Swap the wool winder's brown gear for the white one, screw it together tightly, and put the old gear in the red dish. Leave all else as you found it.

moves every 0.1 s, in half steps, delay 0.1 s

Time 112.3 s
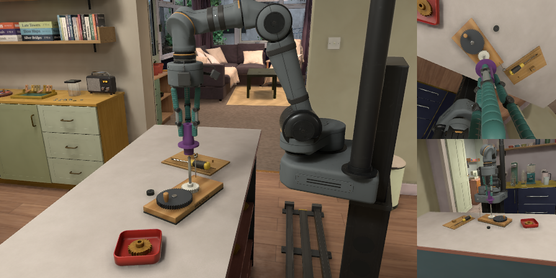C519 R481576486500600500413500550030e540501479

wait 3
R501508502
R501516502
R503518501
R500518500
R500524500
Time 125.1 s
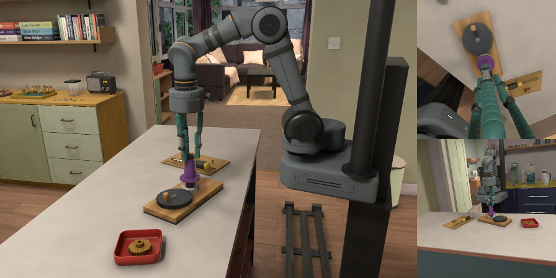C519 R481593486501600500401501515033e538502478

R501452514500502500484
R499460520498504505500
R496478527498506511500
R496490545497510520500
R494496562496512527500
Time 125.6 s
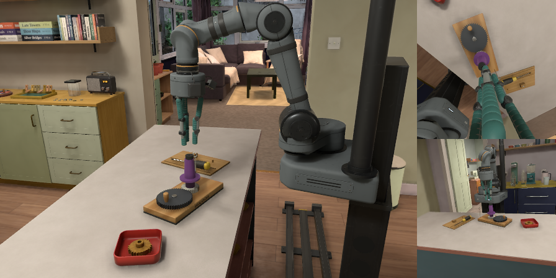C519 R481583490496600499402496518019e542500480

R495502575493514533500
R492506578493514533500
R492510578495514532500
R492512578495514532500
R494512578495516532500
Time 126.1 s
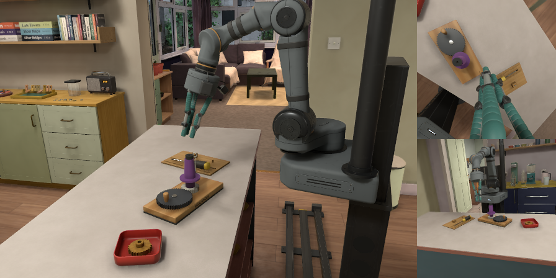C519 R480584509468595497410470530017e553497483

R494512578496516527500
R496514577497514510500
R497522574498512490500
R499538575499512477500
R501554579500514472500e434520567
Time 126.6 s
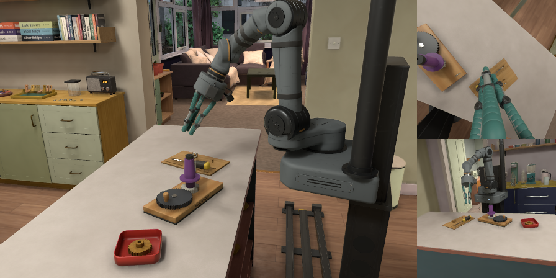C519 R479588531454589499420459543017e549498491

R501562581499514470500
R501566581498516468500
R500568584498516468500
R501566579499514470500
R501558564501512474500
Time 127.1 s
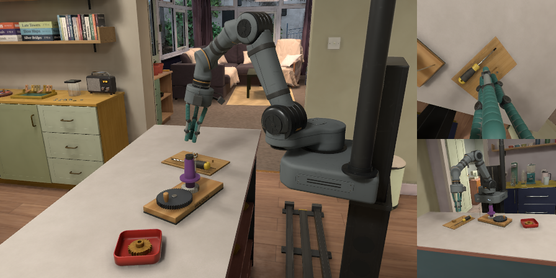C519 R480605552482598500418484555017e530505513

R501550547500510478500
R501538525501508485500
R502526510501506491500
R501512502
hold
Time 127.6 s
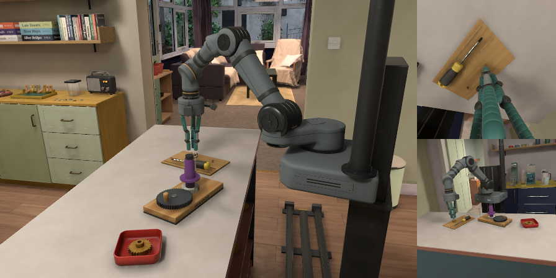C519 R480618563500600500421500562017e518515526

hold
hold
hold
hold
hold
R500502500500494500500
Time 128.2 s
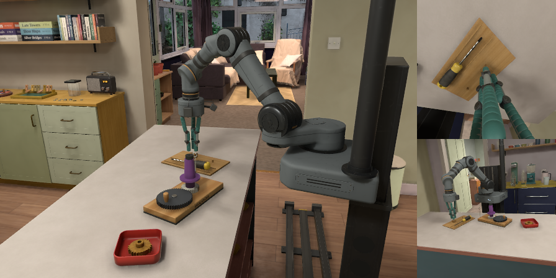C519 R480618563500600500421500562017e517515526

R500504500499488498500
R500506500499480498500
R500508500500474500500
R500508500500476500500
R500508500500482500500
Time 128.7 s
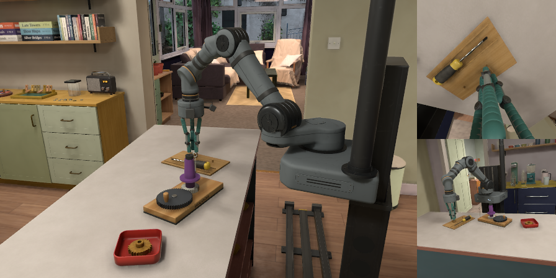C519 R481620563501600500413501548017e517515527

R500510500500490500500
R500512500
hold
hold
R500502500500500500483
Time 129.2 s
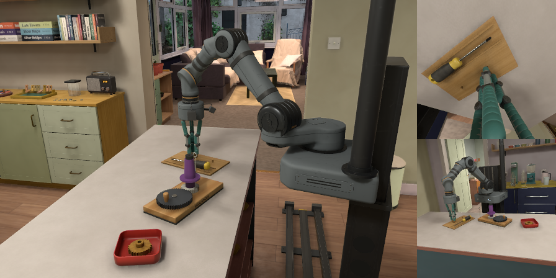C519 R481622563501600500410501543017e516516528

hold
hold
hold
hold
hold
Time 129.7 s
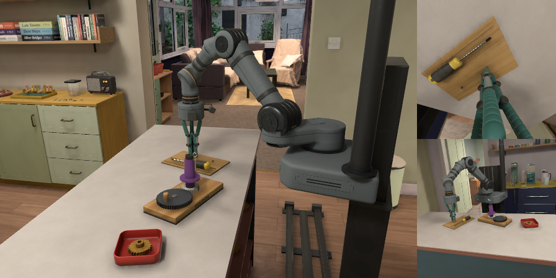C519 R481622563501600500410501543007e516516528

hold
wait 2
R500500500
hold
hold
R500486500
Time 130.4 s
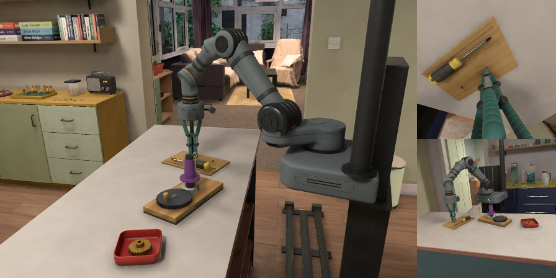C519 R481622563501600500410501543007e516516528

R499472498
R502460493
R501454487500496500500
R502456471500486500500
R502460456499476498500
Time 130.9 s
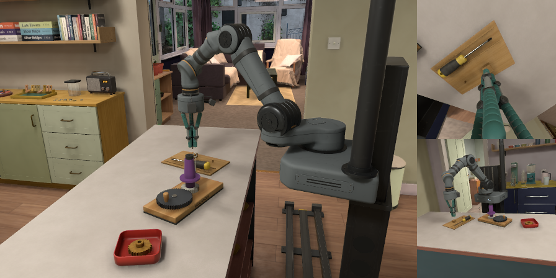C519 R481613561500600500409500541007e519512525

R503460437499470498500
R503458426499466498500
R505456419499462498500
R504456417497462499500e526484440
R502456418497462499500
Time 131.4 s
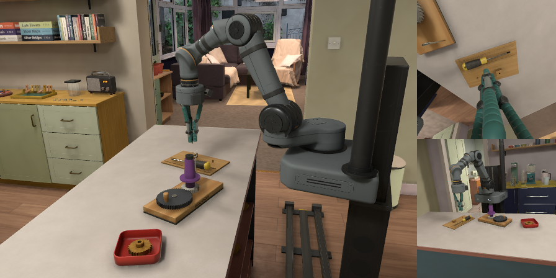C519 R481601543501600501401500511007e525505512

R503456419499462498500
R503460419500462500500
R504464417498462501500
R505468412497462499500
R502472411499462498500
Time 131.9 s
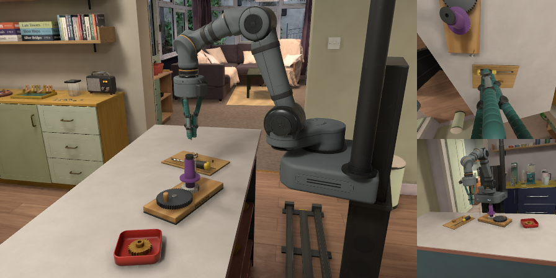C519 R481590520500600500403500475007e533501497

R503476413499462498500
R504480411497462499500
R504484411498464501500
R503492413498464501500
R502500428498468501500
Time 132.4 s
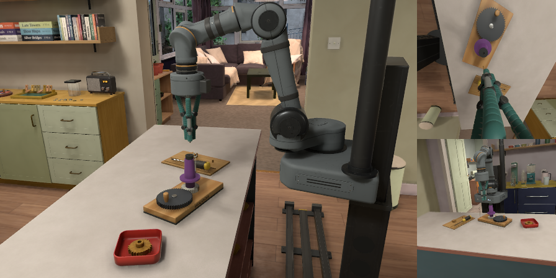C519 R482584496501600500418501443007e539499487

R502508450498476501500
R501514474500482500500
R500518489499488498500
R499512496
R500504500498498501500
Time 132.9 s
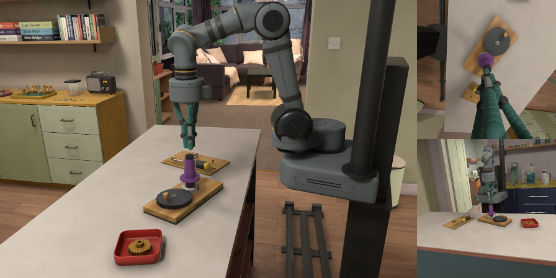C519 R482587486501600500430501429007e539499483

hold
hold
hold
hold
hold
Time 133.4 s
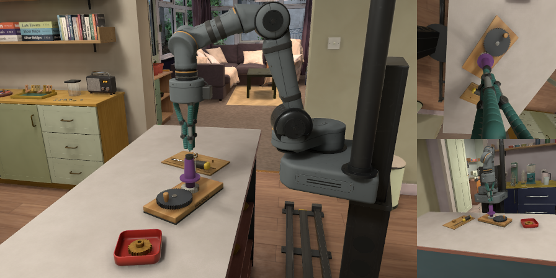C519 R482587486501600500430500428007e540499483

R500504500
R497508499
R497508499
R497506499
hold
R500502500
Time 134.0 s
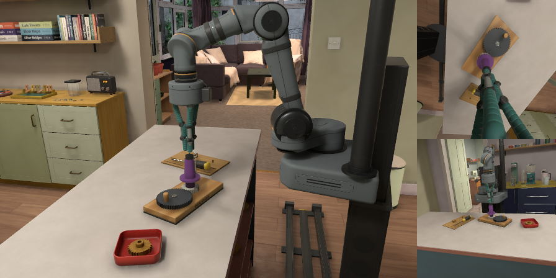C519 R481589486501600500430500428007e539500483

hold
hold
hold
R498504501
R498506501
R500506500
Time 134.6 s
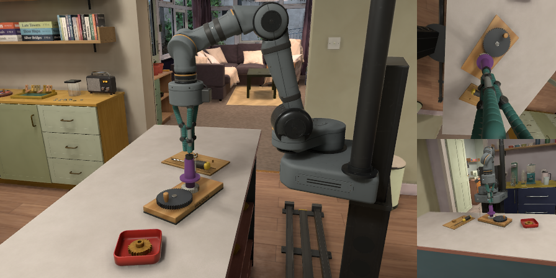C519 R481590486501600500430500428007e538500483

R500504500
R500506500
R500506500
R499504498
hold
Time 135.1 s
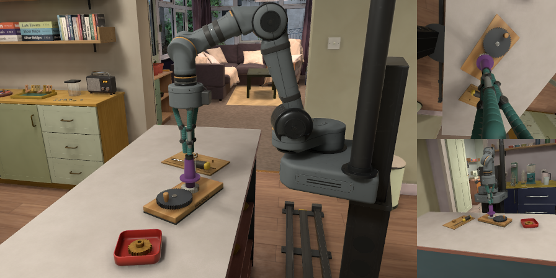C519 R481591486501600500430500428007e538500483

hold
hold
R501502502
hold
R500504500
R500504500502508499500
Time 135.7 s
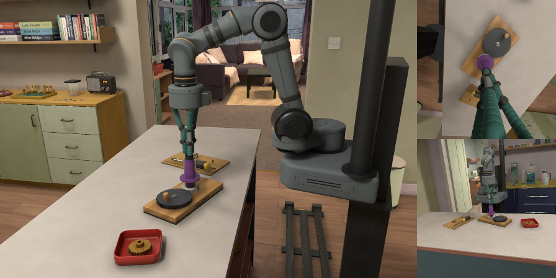C519 R481591486501600499430500428007e538500483

R500502500502544499500e499504487
R500502500500584500500
R500502500500606500500
R500502500502610499500
R500502500502608499500
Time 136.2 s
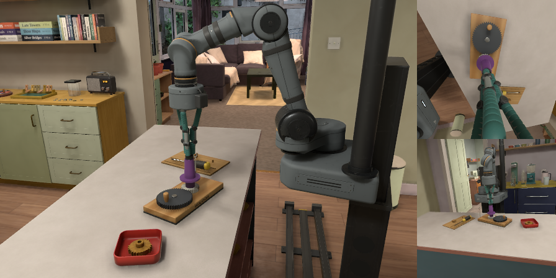C519 R481592486501600499401501483007e538501481

R500502500500608500500
R500502500500608500500
R500502500500608500500
R500502500500610500500
R500502500502608499500e500508489
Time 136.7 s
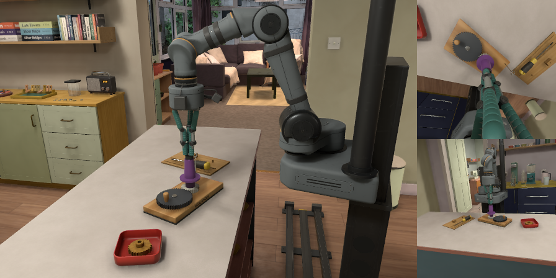C519 R481592486500600500434500575007e538501479

R500500500502608499500
R500500500500608500500
R500500500500610500500
R500500500500610500500
R500500500500608500500
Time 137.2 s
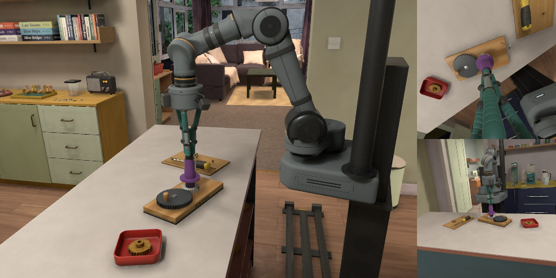C519 R481592486501600500529500596007e538503477

R500500500500608500500
R500500500500608500500
R500500500500608500500
R500500500500610500500e500510494
R500500500500610500500
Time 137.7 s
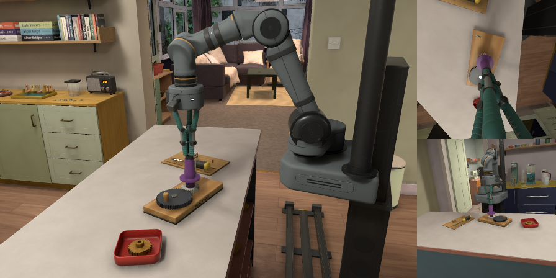C519 R481592486501600500596500527007e538504477

R500500500502608499500
R500500500502608499500
R500500500500608500500
R500500500500608500500
R500500500500608500500
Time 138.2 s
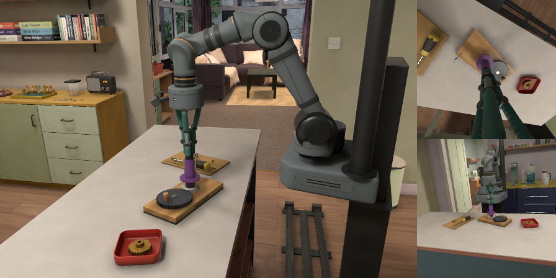C519 R481592486501600500573499432007e538505476

R500500500502610499500
R500500500502610499500
R500498500500602500500e503510497
R500496500501564502500
R500492500
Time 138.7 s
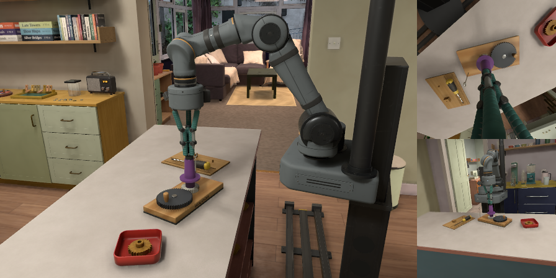C519 R481592486501600499486500401007e538507475

hold
R500492500500500500500
hold
hold
R500494500500500500510
R500496500500492500508
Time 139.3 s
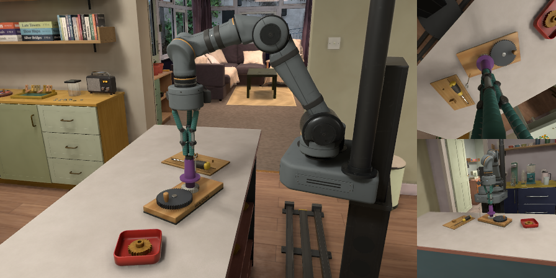C519 R481592486501600500482500402007e539507475

R500496500498454501500
R500502500498412501500
R500502500500392500500
R500502500500388500500
R502502499500388500500
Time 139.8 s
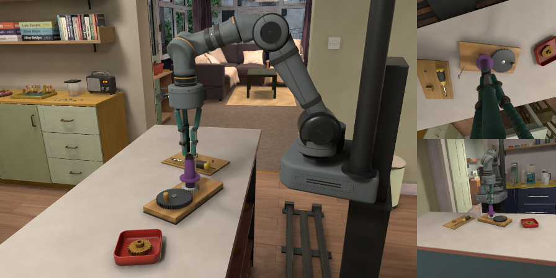C519 R481591486501600500536500407015e538506475

R502500499500388500500
R501500502500388500500
R500500500500390500500
R500500500497390499500e498502501
R500500500497388499500
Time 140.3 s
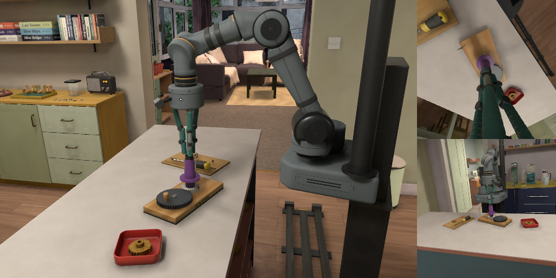C519 R481592486500600500599500484015e539504476

R502500499500388500500
R498500501500388500500
R500502500500390500500
R500500500498388501500
R500500500500388500500
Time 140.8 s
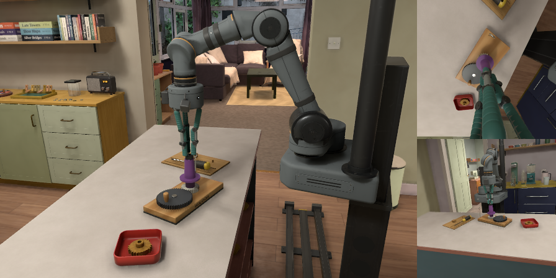C519 R481592486501600500564499577015e538503476

R501500502500388500500
R500500500499388498500
R500500500499388498500
R500500500500388500500e499500503
R500500500498390501500
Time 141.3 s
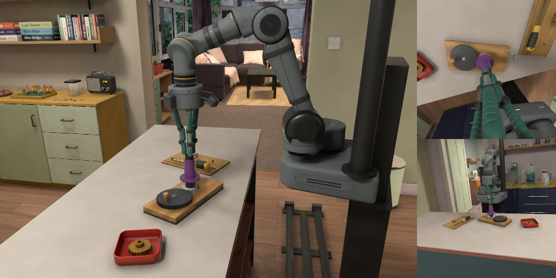C519 R481592486501600500465500594015e538502478

R500500500500390500500
R499502503500388500500
R500502500499388498500
R500500500499388498500
R500500500500388500500e500498504
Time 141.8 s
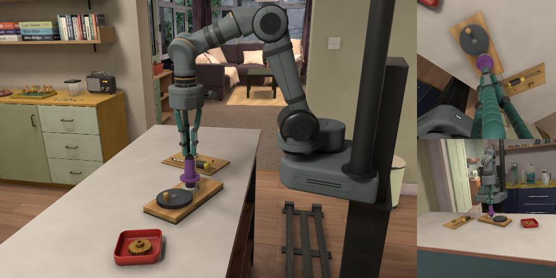C519 R481592486501600500402501517015e538501480

R500500500498396501485
R501500497500436500500
R500500500500484500500
R500500500500542500500
R500500500500586500500
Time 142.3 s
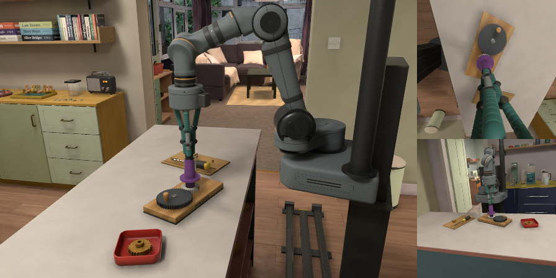C519 R481592486501600500413501451008e538500481

R500500500500604500500
R500500500500606500500
R500500500500608500500
R500500500500608500500
R500500500500608500500e498508488
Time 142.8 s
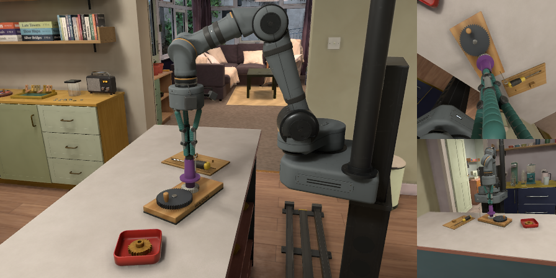C519 R481592486500600500407500538006e538501480

R500500500500606500500
R500500500502606499500
R500500500500606500500
R500500500500608500500
R500500500500608500500
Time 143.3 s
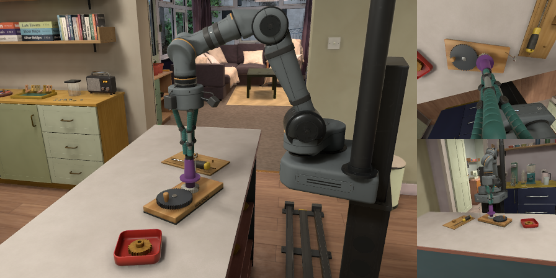C519 R481592486501600500482500598006e538502478

R500500500500608500500
R500500500500606500500
R500500500500606500500
R500498500500606500500
R500498500500608500500e502510493
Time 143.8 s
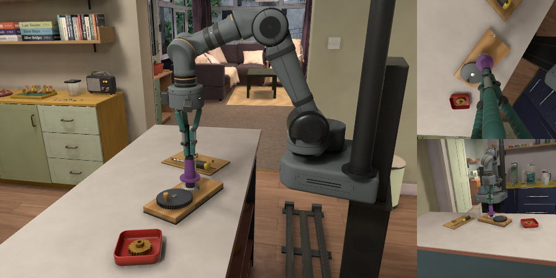C519 R481592486501600500573500568006e538503477

R500498500502608499500
R500498500503606501500
R500498500501606502500
R500498500500608500500
R500498500500608500500
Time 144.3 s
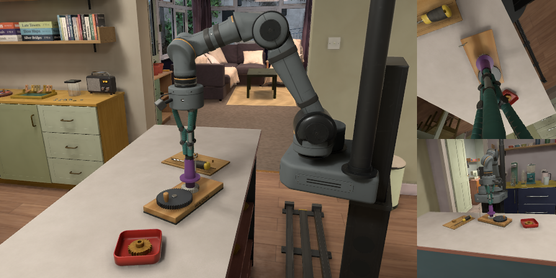C519 R481592486501600500597499475006e538505476

R500498500502606499500
R500498500502606499500
R500498500502606499500
R500498500500608500500
R500498500501608502500e503508497
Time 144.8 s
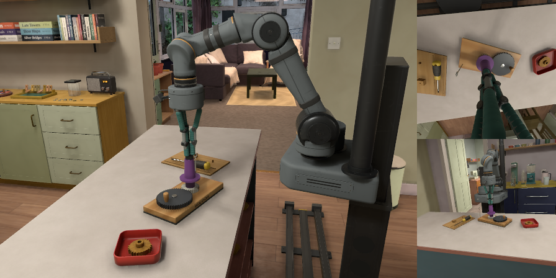C519 R481592486501600500532499405006e538506475

R500498500502600499510
R500496500502562499508
R498498501500522500500
R500500500
hold
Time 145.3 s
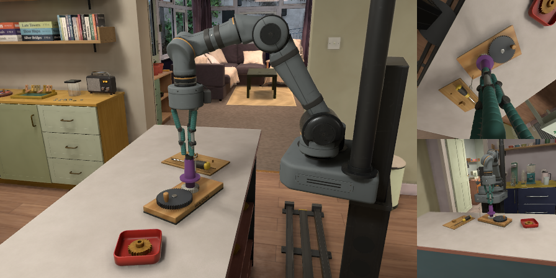C519 R481592486501600500465500406015e538507475

hold
hold
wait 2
R500500500500454500500
R500500500500408500500
R500500500500392500500
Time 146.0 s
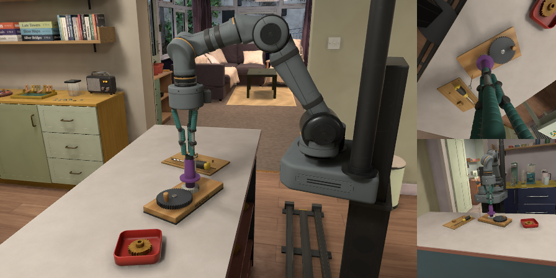C519 R481592486501600500477500403015e538507475

R500500500500390500500
R500500500498390501500
R500500500498390501500e501498502
R499500503500390500500
R500500500500390500500
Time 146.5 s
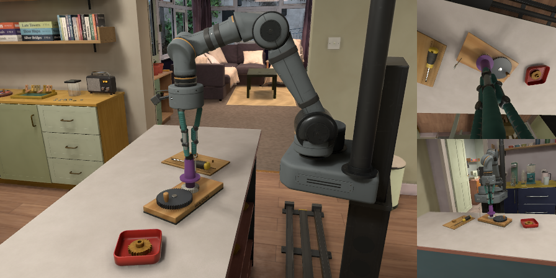C519 R481592486501600500571499430015e538505476

R500500500500390500500
R500500500500390500500
R500500500498390501500
R500500500498390501500e499500503
R500500500500390500500
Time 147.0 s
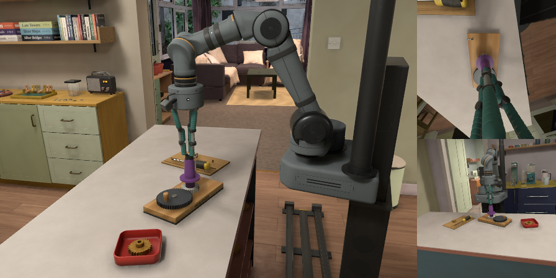C519 R481592486500600500597500525015e538504476

R502500499500390500500
R500500500499390498500
R498500501499390498500
R500500500500390500500
R502500499498390501500
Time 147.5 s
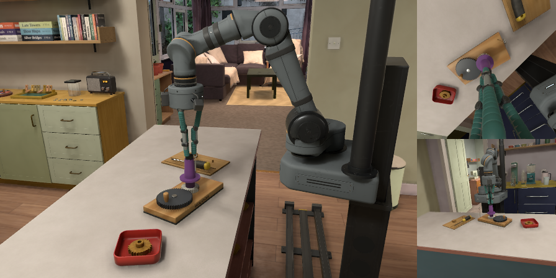C519 R481592486501600500529500596015e538503477

R500500500500390500500
R498500501500390500500e498500501
R500502500499390498500
R502502499499390498500
R501502502500390500500
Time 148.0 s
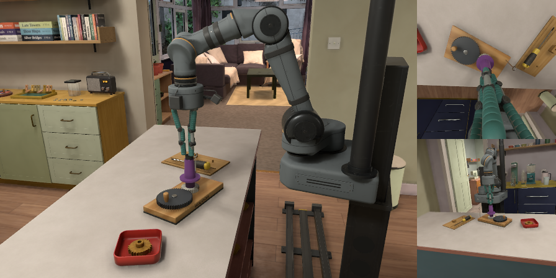C519 R481592486501600500433500574015e538502478

R501502502498392501500
R500500500498390501500
R500502500500390500500e497498503
R500502500500390500500
R501500497500398500485
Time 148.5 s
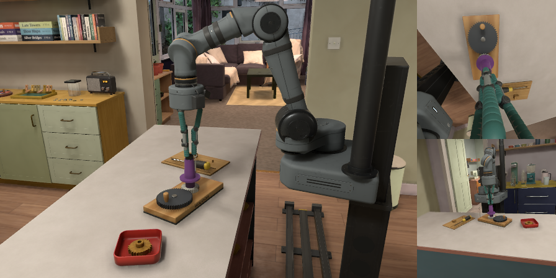C519 R481592486500600500402500481015e538501481

R500500500500436500500
R499500503500484500500
R500500500500542500500
R501500502500588500500
R501500502500608500500
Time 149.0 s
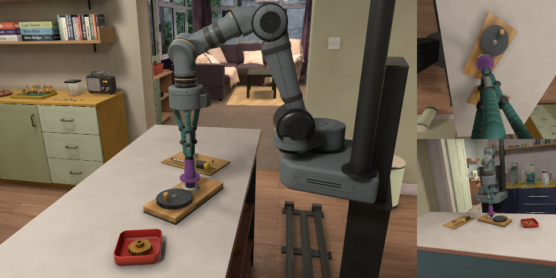C519 R481592486500600500415500448007e538500481

R501500502500610500500
R500500500502610499500
R500500500502610499500e499508487
R500500500500610500500
R501498502500610500500
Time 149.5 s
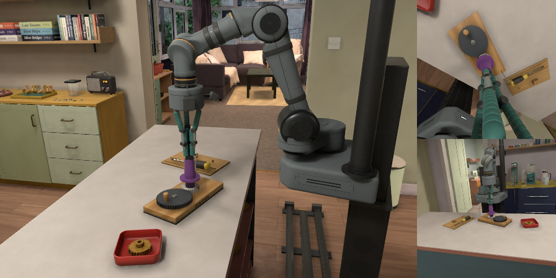C519 R481592486501600500411501545007e538501479

R501498502500610500500
R501498502500610500500
R500498500500610500500
R500498500500610500500
R500498500502610499500
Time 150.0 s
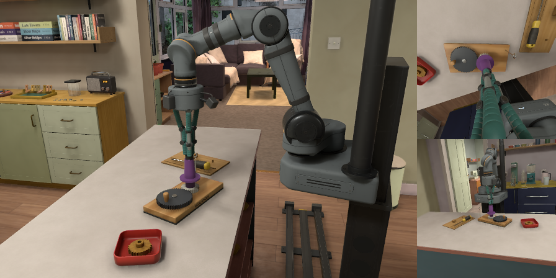C519 R481592486501600500493500600007e538502478

R500498500502610499500
R501498502500610500500e503508492
R501498502501610502500
R500498500503610501500
R500498500502610499500
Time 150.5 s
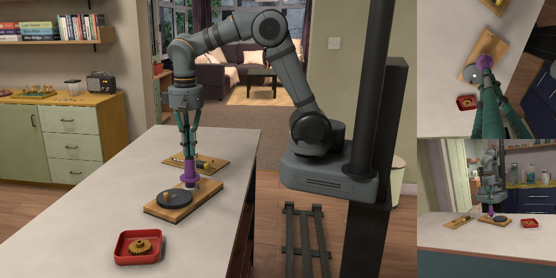C519 R481592486501600499582500558007e538504476

R500498500500610500500
R500498500501610502500
R500498500500610500500
R500498500502610499500
R500498500502610499500
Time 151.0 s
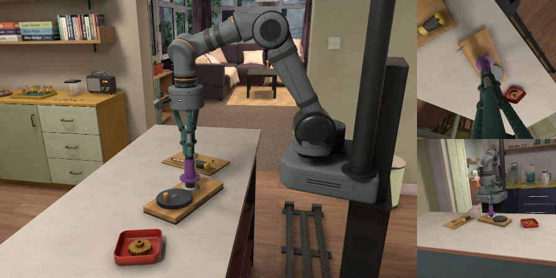C519 R481592486501600499592499460007e538505476

R500498500500610500500
R500498500500610500500e507510495
R500498500502610499500
R500498500502610499500
R500498500503602501510
